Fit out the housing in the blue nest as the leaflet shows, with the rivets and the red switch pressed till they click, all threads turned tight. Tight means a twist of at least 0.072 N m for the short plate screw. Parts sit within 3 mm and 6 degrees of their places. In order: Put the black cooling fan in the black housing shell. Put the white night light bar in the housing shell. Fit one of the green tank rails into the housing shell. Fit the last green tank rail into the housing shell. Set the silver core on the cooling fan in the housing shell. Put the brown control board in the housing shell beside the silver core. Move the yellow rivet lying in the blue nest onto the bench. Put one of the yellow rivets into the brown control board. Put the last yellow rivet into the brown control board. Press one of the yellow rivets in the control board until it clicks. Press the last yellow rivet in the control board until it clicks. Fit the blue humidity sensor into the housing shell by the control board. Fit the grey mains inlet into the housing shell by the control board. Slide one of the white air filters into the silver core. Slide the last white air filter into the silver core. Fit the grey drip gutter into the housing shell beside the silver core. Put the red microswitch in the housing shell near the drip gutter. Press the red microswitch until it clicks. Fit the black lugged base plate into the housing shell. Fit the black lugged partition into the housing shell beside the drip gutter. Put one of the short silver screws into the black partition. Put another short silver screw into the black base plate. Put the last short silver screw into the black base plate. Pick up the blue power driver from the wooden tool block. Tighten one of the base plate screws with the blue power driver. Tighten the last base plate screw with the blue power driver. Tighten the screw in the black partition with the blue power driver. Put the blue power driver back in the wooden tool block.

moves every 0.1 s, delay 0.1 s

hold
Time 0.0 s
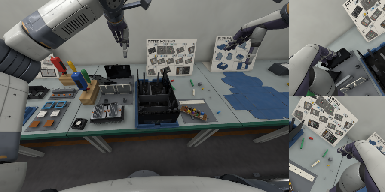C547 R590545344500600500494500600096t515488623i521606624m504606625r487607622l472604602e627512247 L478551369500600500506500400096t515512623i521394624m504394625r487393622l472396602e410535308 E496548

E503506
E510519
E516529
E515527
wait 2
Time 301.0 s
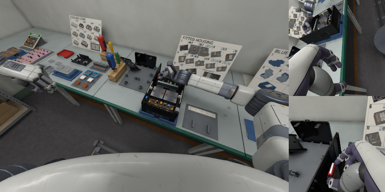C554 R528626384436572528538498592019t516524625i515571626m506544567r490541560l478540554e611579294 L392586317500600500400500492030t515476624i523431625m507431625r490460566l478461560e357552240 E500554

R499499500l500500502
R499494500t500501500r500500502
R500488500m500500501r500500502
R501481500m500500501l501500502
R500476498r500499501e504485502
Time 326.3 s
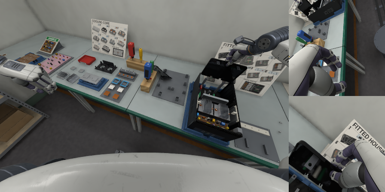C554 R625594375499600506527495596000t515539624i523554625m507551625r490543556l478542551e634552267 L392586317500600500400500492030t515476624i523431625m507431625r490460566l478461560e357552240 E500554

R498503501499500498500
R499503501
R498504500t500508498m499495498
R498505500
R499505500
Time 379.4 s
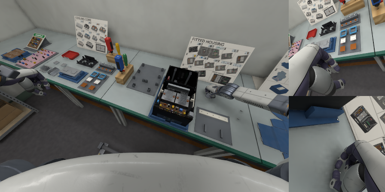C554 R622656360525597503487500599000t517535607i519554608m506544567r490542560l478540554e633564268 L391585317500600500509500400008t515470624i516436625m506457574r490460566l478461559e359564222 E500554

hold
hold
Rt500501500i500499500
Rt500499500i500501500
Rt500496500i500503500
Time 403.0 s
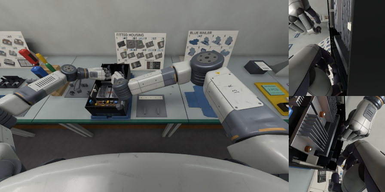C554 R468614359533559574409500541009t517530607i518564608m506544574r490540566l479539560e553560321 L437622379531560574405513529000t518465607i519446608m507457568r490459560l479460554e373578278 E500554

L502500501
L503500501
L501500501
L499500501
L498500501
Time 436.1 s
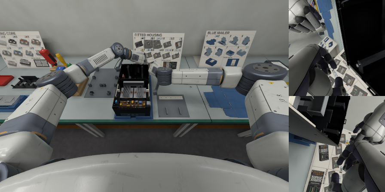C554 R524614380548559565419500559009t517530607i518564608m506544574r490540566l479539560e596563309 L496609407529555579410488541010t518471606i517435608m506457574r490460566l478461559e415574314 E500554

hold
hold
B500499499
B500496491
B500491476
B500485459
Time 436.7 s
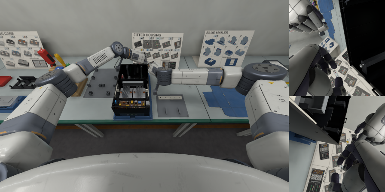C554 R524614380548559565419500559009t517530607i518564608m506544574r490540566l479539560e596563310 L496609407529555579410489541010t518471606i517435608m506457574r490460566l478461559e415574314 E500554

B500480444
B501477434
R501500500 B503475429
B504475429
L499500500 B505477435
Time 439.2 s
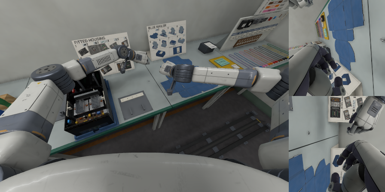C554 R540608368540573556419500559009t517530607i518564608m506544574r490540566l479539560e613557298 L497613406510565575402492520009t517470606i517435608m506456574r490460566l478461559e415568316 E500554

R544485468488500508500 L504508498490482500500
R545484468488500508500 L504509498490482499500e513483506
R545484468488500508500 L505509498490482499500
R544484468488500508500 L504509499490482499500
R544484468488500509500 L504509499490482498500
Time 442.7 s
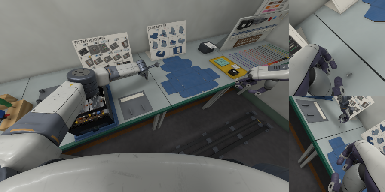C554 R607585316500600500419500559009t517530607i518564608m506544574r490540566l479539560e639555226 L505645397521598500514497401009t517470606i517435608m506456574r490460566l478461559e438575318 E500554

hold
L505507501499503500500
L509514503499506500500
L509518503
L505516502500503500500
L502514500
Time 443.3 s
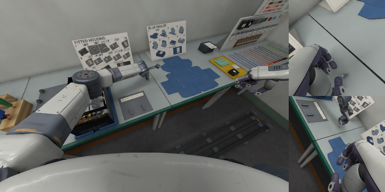C554 R607585316500600500419500559009t517530607i518564608m506544574r490540566l479539560e639555226 L507649398521598497509495401009t517470606i517435608m506456574r490460566l478461559e443578318 E500554

L500514500
L500514500
L500512500
L500508500
hold
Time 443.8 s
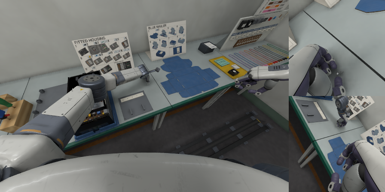C554 R606585316500600500419500559009t517530607i518564608m506544574r490540566l479539560e639555226 L507656398521598497508495400009t517470606i517435608m506456574r490460566l478461559e446582316 E500554

hold
hold
Lt501496500i501505500
hold
Lt500496500i500505500
Li501505500
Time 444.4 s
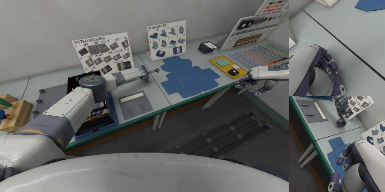C554 R606586316500600500419500559009t517530607i518564608m506544574r490540566l479539560e639555226 L507657398521598497508496400004t518467606i518439608m506456574r490460566l478461559e446582316 E500554

Li501505500
Lt500503500i501505500
Li500505500
Lt500500499i499501499
Lt500495499i500503498m500500499r500500499l501500499
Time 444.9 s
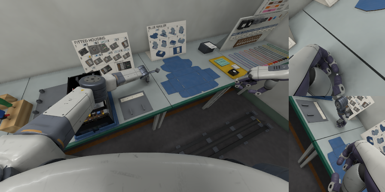C554 R606585316500600500419500559009t517530607i518564608m506544574r490540566l479539560e639555226 L507657398521598497508496400001t517468606i519446608m506456574r490460566l478461559e446582316 E500554

Lt501494498i501503497m500500497r500500497l501499497
hold
Lm500500497r500500497l501500497
L500501500t500497499m500500497r500500497l500500498
L500502500m500500497l500500498
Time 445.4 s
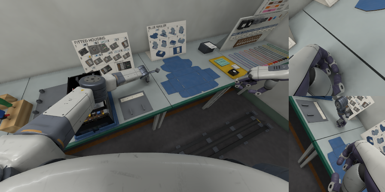C554 R606585316500600500419500559009t517530607i518564608m506544574r490540566l479539560e639555226 L507657398521598497508496400000t518465606i519446607m506456571r490460563l479460556e446582316 E500554

Li500503499m500500497r500500497l500499498
Lt500498499m500500497r500499498
L500500500l500499499
L500497500t500497499r500499499
L500494500i501504498m500499499r500499499
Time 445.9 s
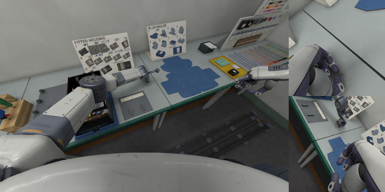C554 R607585316500600500419500559009t517530607i518564608m506544574r490540566l479539560e639555226 L507657398521598497508496400000t518465606i519446608m506456566r490459559l479459553e446582316 E500554

L500492500t500496499m500499498r499499498l500500499
L500491500
L501488500t500497499i500503498e496490504
L500489500t500498499m500501502r500500501l501500501
L500493500i500503499m500501503r500500502l501500502
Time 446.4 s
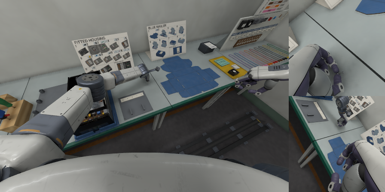C554 R607585316500600500419500559009t517530607i518564608m506544574r490540566l479539560e639555226 L507654398521598497508496400000t517465606i519446608m506455564r490458557l478459552e444580317 E500554

hold
Lm500500502r500500502
hold
L500498500
L500487500
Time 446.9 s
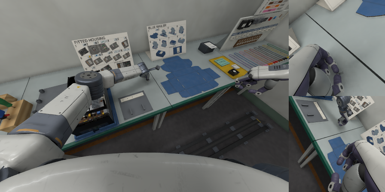C554 R607585316500600500419500559009t517530607i518564608m506544574r490540566l479539560e639555226 L507652398521598497508496400000t517465606i519446608m506456567r490458560l479459554e444578318 E500554

L500473500
L500457501
L500448500
L500442500e488468507
L500446499e490469505
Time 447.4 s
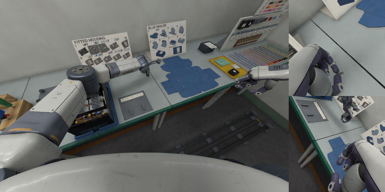C554 R606585316500600500419500559009t517530607i518564608m506544574r490540566l479539560e639555226 L507636398521598498508496400000t517465606i519446608m506456567r490458560l479459554e439571319 E500554

L500455500i501503498e493475503
L500468500
L500483501l500501501
hold
L500500500
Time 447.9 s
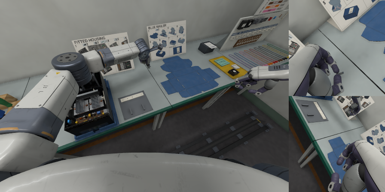C554 R607585316500600500419500559009t517530607i518564608m506544574r490540566l479539560e639555226 L507617398521598498508496400000t517465606i519447608m506456568r490458560l479459554e435560321 E500554

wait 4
L499500500
hold
hold
hold
B499502504
B496510516
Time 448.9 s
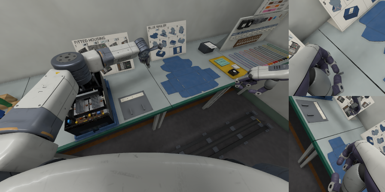C554 R606585316500600500419500559009t517530607i518564608m506544574r490540566l479539560e639555226 L507617398521598497508496400000t517465606i519447608m506456568r490458560l478460555e435560321 E500554

B492520532
L496500500 B488530548
B486538561
B486545569
B488547571
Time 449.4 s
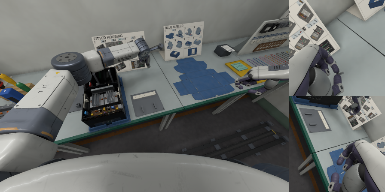C554 R606585316500600500419500559009t517530607i518564608m506544574r490540566l479539560e639555226 L507617398521598497508496400000t517465606i519447608m506456568r490458560l478460555e435560321 E500554

B491545568
B494540562
B497532550
B499522534
B499510517
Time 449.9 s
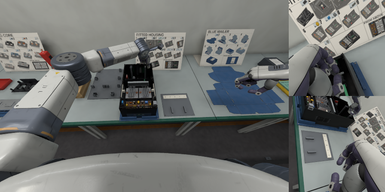C554 R607585316500600500419501559009t517530607i518564608m506544574r490540566l479539560e640555226 L508617398522598497508496400000t517465606i519447608m506456568r490458560l478460555e436560321 E500554

hold
hold
hold
hold
Lt501498499
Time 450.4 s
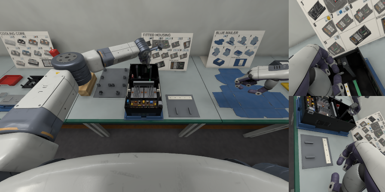C554 R606586316500600500419500559009t517530607i518564608m506544574r490540566l479539560e638555226 L507617398521598497508496400000t517465606i519447608m506456568r490458560l478460555e434560321 E500554

hold
hold
hold
hold
hold
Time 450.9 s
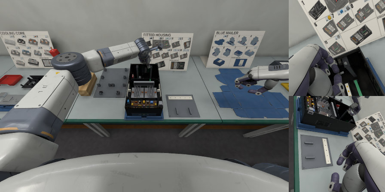C554 R606585316500600500419500559009t517530607i518564608m506544574r490540566l479539560e639555226 L507617398521598497508496400000t518465606i519447608m506456568r490458560l478460555e435560321 E500554

R491502509502498499500 L498500501501503503500
R482506518505495497500 L497500502501506506500
R472510530508492496500 L496500503502510510500
R466512536510491495500 L495500504502512512500
R461513540511489494500 L494499504502513513500
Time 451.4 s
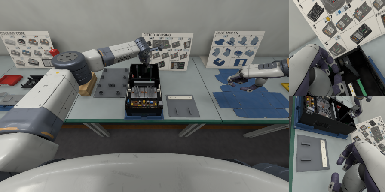C554 R601587322503600506416499554009t517530607i518564608m506544574r490540566l479539560e640554232 L506617399513599498501497400000t518465606i519447608m506456568r490458560l478460555e436559321 E500554

R460513540511489494500 L493499504503514513500
R460513541512489495500 L494500503503514514500
R460513542512489495500 L493500503503514514500
R461514542513489496500 L494500503503514514500
R460514542513489496500e487496545 L493500503503514513500
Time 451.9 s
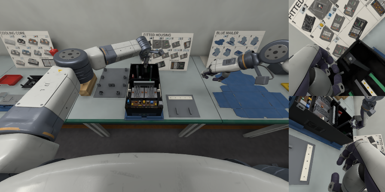C554 R584593341509597523408499539009t517530607i518564608m506544574r490540566l479539560e638550253 L502617401492600501480499402000t518465606i519447608m506456568r490458560l478460555e439557321 E500554

R461513542513489496500e485497544 L493501503504514513500
R461513542513489497500e482498544 L493500503505514513500
R461514542513489498500 L493500503506514513500
R462514542513490498500 L493500502506514513500
R462514542513490498500 L492501502507514512500e493492500
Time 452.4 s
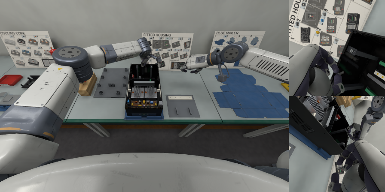C554 R564600363509589544402499521009t517530607i518564608m506544574r490540566l479539560e630549275 L498617403471595512457499410000t518465606i519447608m506456568r490458560l478460555e439555322 E500554

R462514542513489499500e485507523 L492501502507514511500e492493500
R462514542514489499500e472515535 L491501502508514511500
R462514543514489499500e468520536 L492501501508514511500
R462514543513489500500e466527533 L492502502509514511500
R464514542513489501500e465529529 L491501503509514510500
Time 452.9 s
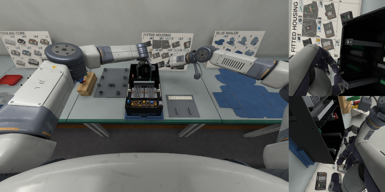C554 R542607387500576565400499500009t517530607i518564608m506544574r490540566l479539560e616556294 L493617404457583535435498424000t518465606i519447608m506456568r490458560l478460555e434553321 E500554

R464515541513490501500 L492502502510515510500
R467513539512491501500 L491501502510514509500
R473510531510492501500 L491501502510514509500
R481508523507494500500 L490501502510514509500
R490504512505497500500 L491502501510514510500
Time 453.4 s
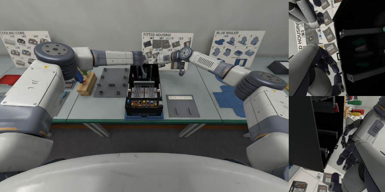C554 R525613406486562577401499483009t517530607i518564608m506544574r490540566l479539560e598571307 L489616407456568559419497442000t518465606i519447608m506456568r490458560l478460555e427552320 E500554

R496501505502499500500 L492503501510513509500
L494507501507509506500e492503498
L496510501504506504500e496506499
L498509501e500504500
L499505500
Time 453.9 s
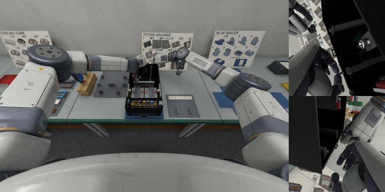C554 R522613410484559579402500480009t517530607i518564608m506544574r490540566l479539560e594574308 L486618408460553575410493457000t518465606i519447608m506456568r490458560l478460555e422554319 E500554

hold
hold
hold
hold
L500501501
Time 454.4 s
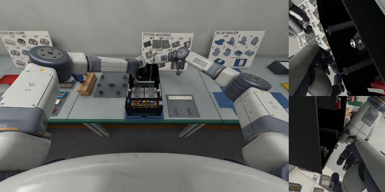C554 R522614410484559579402500480009t517530607i518564608m506544574r490540566l479539560e594574308 L485619408461553575410492458000t518465606i519447608m506456568r490458560l478460555e422554319 E500554

L500502501
L501503500
L501502500
L500502500
L500502500
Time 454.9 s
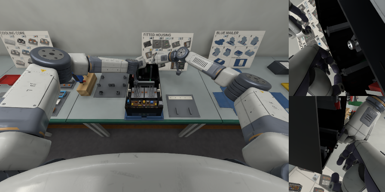C554 R522614410484559579402500480009t517530607i518564608m506544574r490540566l479539560e594574308 L486620408461553575410492458000t518465606i519447608m506456568r490458560l478460555e422555319 E500554

L500502500
L501501501
L500501501
L500502500
L499502500
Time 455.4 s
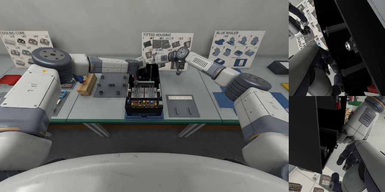C554 R522614410484559579402500480009t517530607i518564608m506544574r490540566l479539560e594574308 L486621408461553575410492458000t518465606i519447608m506456568r490458560l478460555e423556319 E500554

L498501500
L499501499
hold
L502501499
hold
